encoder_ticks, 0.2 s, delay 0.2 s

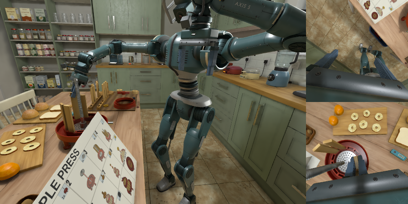R joints 93 40 -104 78 -101 55 -146, 640 -240 233, 45 7 -89, 15 -99 0, 10. L joints 125 73 -96 122 114 -107 52, 329 307 420, 0 0 -100, 0 -100 0, 110. Torso joints 466. Base. Camera 743 633 490, -56 -75 -35, -81 59 2
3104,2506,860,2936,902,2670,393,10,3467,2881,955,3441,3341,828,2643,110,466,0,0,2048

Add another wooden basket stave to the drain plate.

3092,2503,856,2931,895,2658,396,0,3467,2881,955,3441,3341,828,2642,110,466,0,0,2048
